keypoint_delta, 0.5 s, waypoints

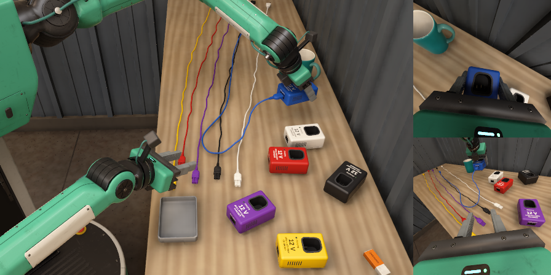R -55 671 652, 62 42 66, 72 1 -69, 40. L 290 701 972, 50 84 21, 39 1 -92, 65. Camera 795, 0 68 74, 100 0 0

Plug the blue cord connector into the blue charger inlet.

R500500500 L547554550502496499522496485
